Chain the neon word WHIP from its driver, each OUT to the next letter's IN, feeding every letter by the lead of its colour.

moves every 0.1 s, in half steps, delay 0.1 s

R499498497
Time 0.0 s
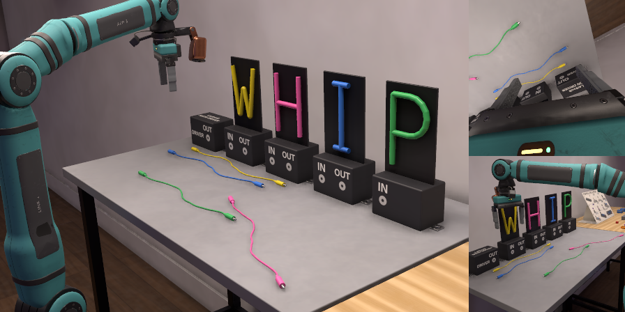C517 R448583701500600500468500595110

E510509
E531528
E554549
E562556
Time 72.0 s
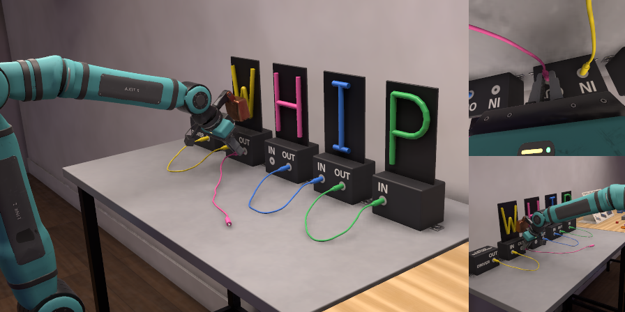C517 R498629678550579534443501582011

R516498511
R516498511
hold
hold
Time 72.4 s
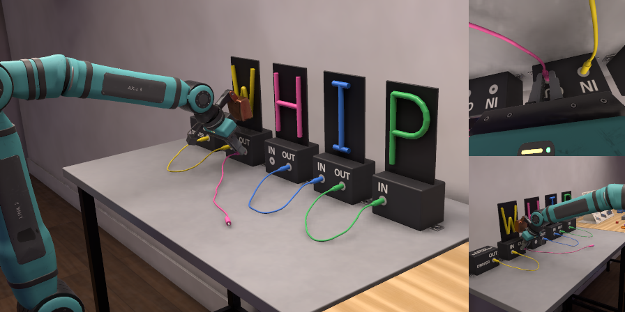C517 R499629679550580534443501582011

R507498505
R503498502
R500498500
R497498498
hold
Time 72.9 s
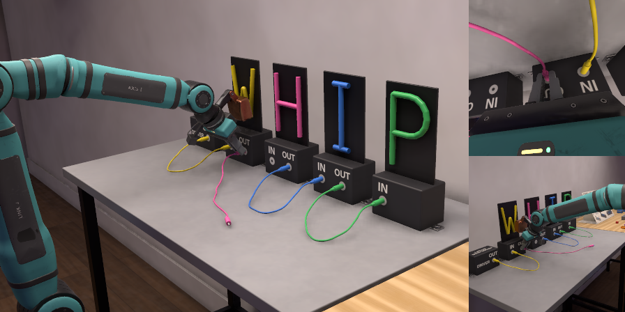C517 R499629679550580534443501582011

hold
hold
hold
hold
R498498499500500500516
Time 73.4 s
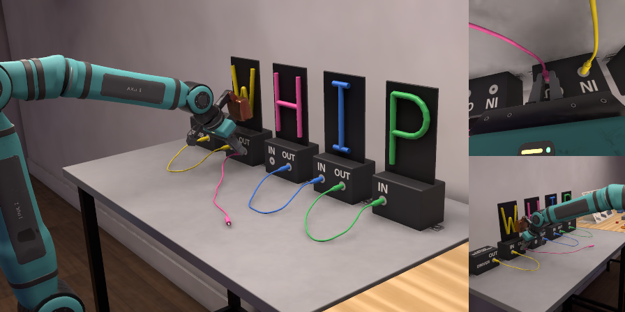C517 R499629679551579534443501582011

hold
hold
hold
R490486490501504498500
R475466476501512498500
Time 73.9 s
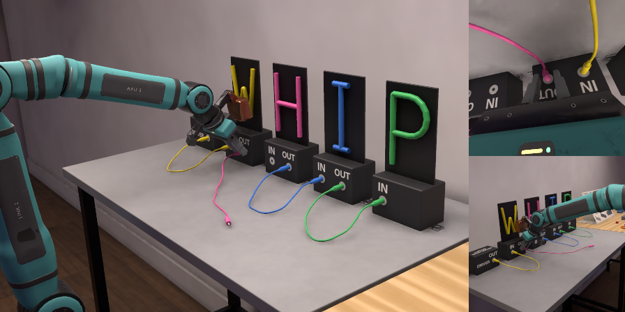C517 R499629679550579534443501582027

R466450455501522498500
R464446435500532500500
R472456419500542500500
R482468410500546500500
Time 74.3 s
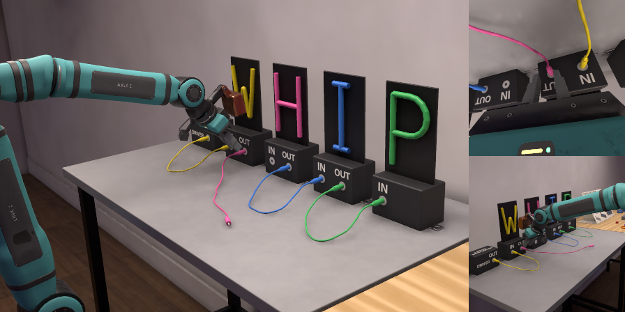C517 R495623673554579530451500587027

R490480406500550500500
R494486407500550500500
R495490406498550499500
R495490406499550498500
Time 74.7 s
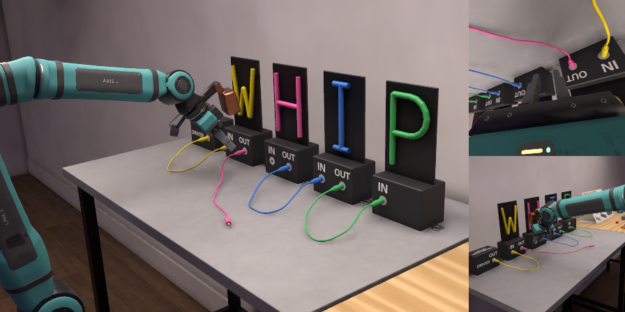C517 R492619660559579517473500596027

R494490406498550498500
R494492407500550498500
R494496406500550500500
R493498406498552500500
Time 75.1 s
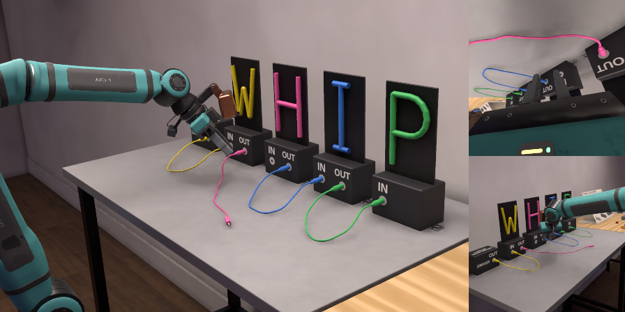C517 R492618645562578500500500600027

R492500404498552500500
R492500406498552500500
R491500405498550499500
R490502406497550499500
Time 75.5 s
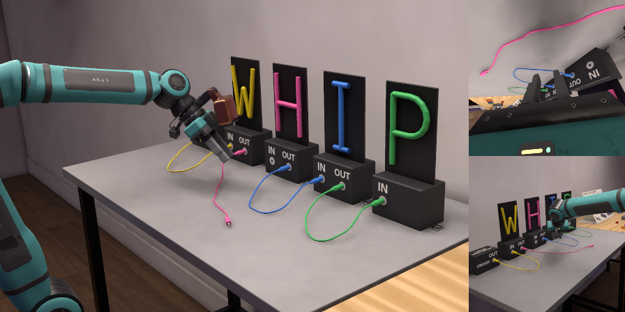C517 R491618630560578483528500596027

R491502409499550498500
R491504409500550500500
R491504408500550500500
R489506409498550501500
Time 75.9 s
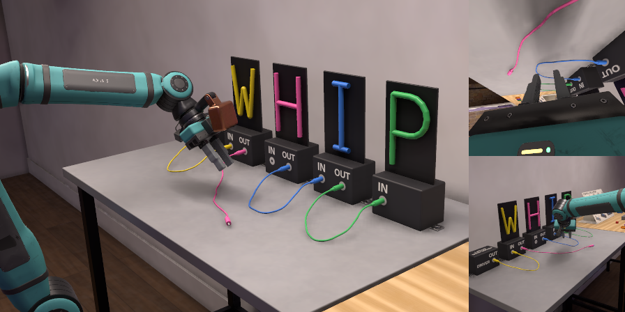C517 R489619614552578465556499583027

R489506407498550501500
R488506412497550500500
R489506420497544500500
R490504434497536500500
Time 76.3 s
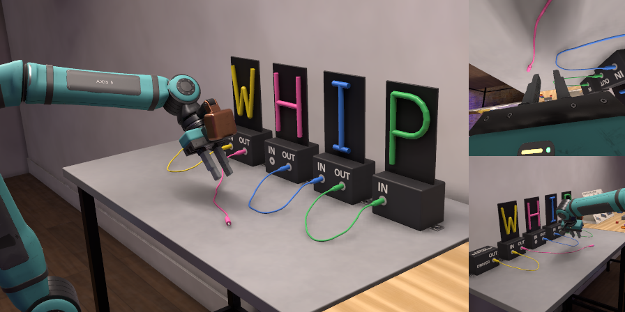C517 R488620601542578454574500567027

R493502455500526500500
R494502472500516500500
R497500486
hold
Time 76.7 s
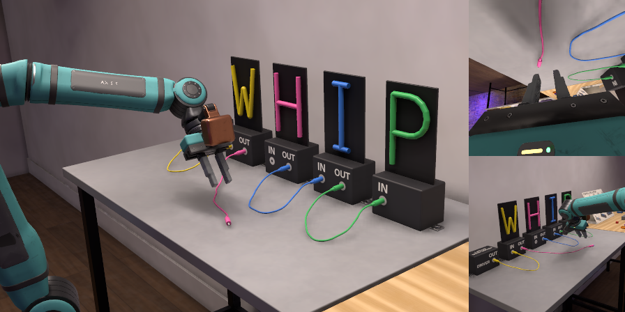C517 R487621591532578446586500551027

hold
hold
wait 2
R501508489500508500500
R503518479500516500500
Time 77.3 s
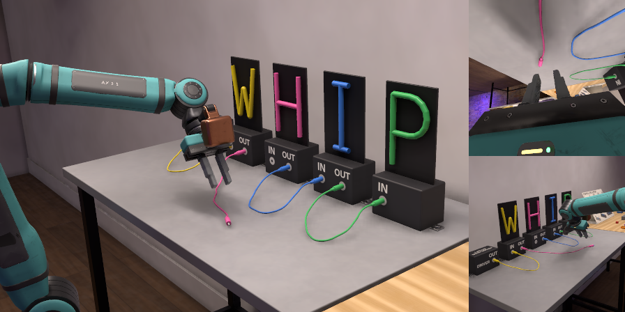C517 R487621590531578445587500549027

R505530466500526500500
R505538460500532500500
R507542454500538500500
R506546455500538500500
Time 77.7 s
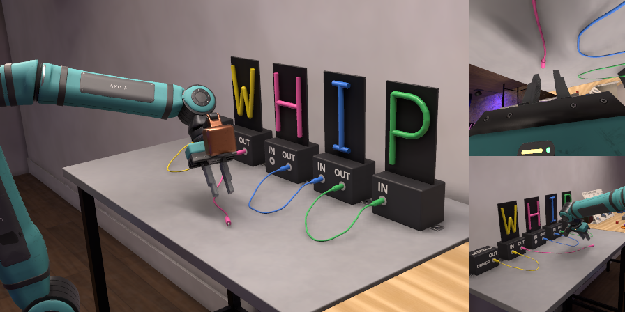C517 R488626584523578442593500537027

R505546457500534500500
R503546461500528500500
R501542469500520500500
R500536480
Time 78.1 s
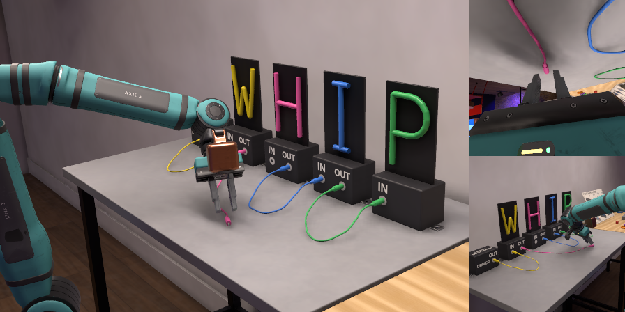C517 R489634578512578439598500519027

R500524490
hold
hold
R498498500500500500473
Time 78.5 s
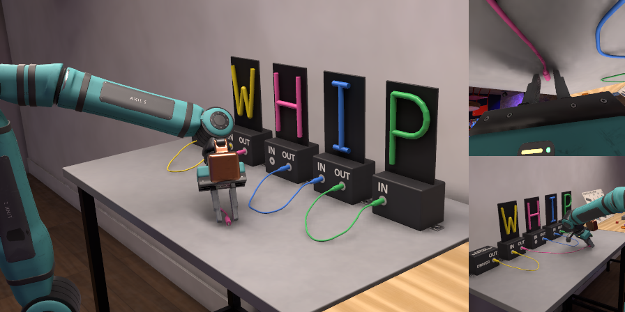C517 R489638576510578438599500516027

hold
hold
hold
hold
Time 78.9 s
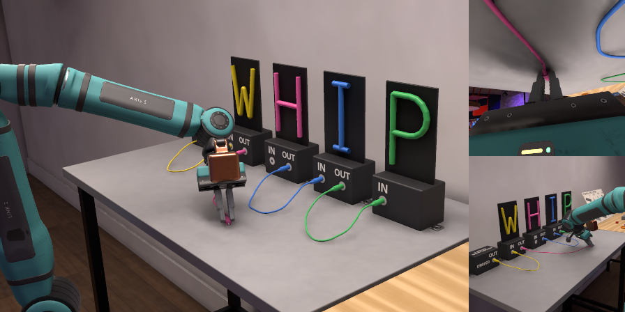C517 R489638576510578438599500515011

hold
R500476502500494500500
R501454504500488500500
R504440515500478500500
R507442528500468500500
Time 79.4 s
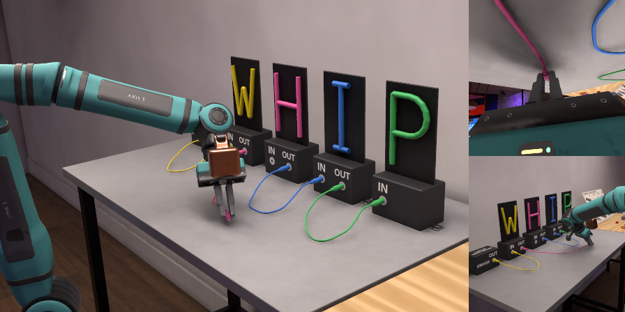C517 R490634576512578439598500519011

R512456541498460500500
R514470549498454499500
R514482555500452500500
R512488556501450498500
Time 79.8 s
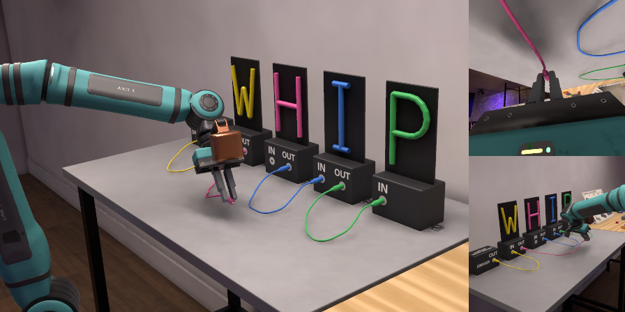C517 R492627583525578442592501540011

R513490560503450499500
R513488558501450498500
R513488559500450500500
R512490560500450500500
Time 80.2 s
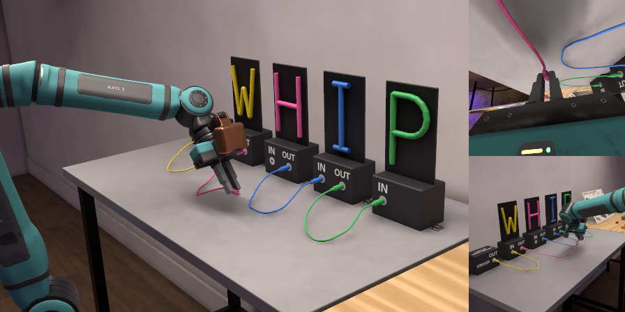C517 R494626592540578451577501564011

R511492560501450499500
R512492561501450499500
R511492559502450499500
R512494561500450500500
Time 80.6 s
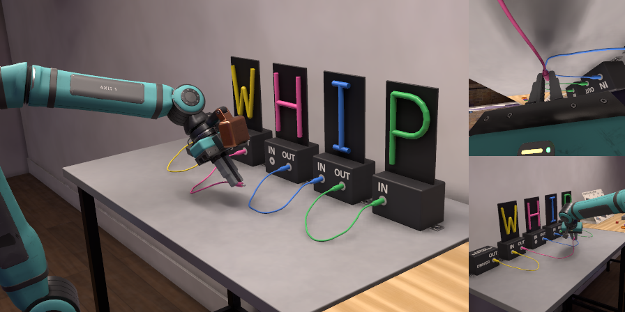C517 R496625602552578464556501583011

R511494562500450500500
R509496563502452499500
R508496562502452499500
R508498561502450499500
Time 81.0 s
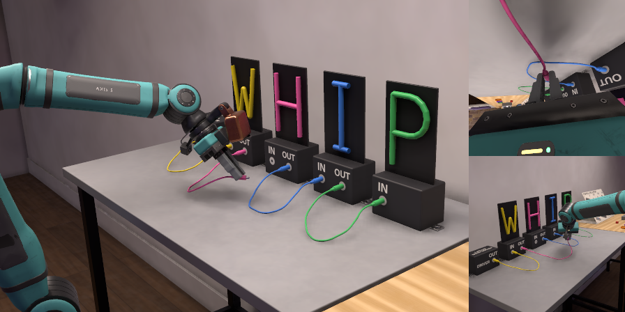C517 R498624612559578479532501595011

R508498560502450499500
R508500562502450500500
R507500562502450500500
R507502562500450500500
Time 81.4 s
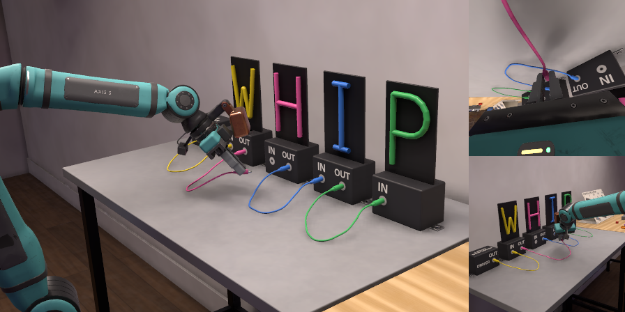C517 R500624622563578497504501600011

R506502562500450500500
R506502561500452500500
R508502562502452500500
R514504564502450500500
